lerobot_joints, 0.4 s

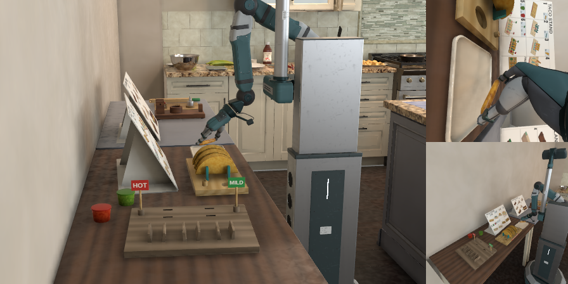R joints -94 52 134 -56 -48, 43 447 54, 42 38 -83, -65 76 2, 66, tips 15 -10 123, 15 99 126, 6 43 68. Torso joints 807. Base. Camera -2098 694 597, 96 -12 -25, -13 -99 -1
{"j1.pos": -94.0, "j2.pos": 52.2, "j3.pos": 133.9, "j4.pos": -55.9, "j5.pos": -47.7, "grip.pos": 69, "thumb_x.pos": 15.5, "thumb_y.pos": -10.4, "thumb_z.pos": 123.4, "index_x.pos": 15.3, "index_y.pos": 98.7, "index_z.pos": 125.8, "middle_x.pos": 6.2, "middle_y.pos": 43.3, "middle_z.pos": 68.4, "t1.pos": 807.0, "forward.pos": 0.0, "left.pos": 0.0, "turn_left.pos": 0.0}

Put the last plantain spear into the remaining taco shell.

{"j1.pos": -91.1, "j2.pos": 42.1, "j3.pos": 134.9, "j4.pos": -42.6, "j5.pos": -33.2, "grip.pos": 54, "thumb_x.pos": 15.5, "thumb_y.pos": -5.0, "thumb_z.pos": 124.7, "index_x.pos": 15.8, "index_y.pos": 98.9, "index_z.pos": 125.7, "middle_x.pos": 6.2, "middle_y.pos": 43.3, "middle_z.pos": 68.2, "t1.pos": 807.0, "forward.pos": 0.0, "left.pos": 0.0, "turn_left.pos": 0.0}
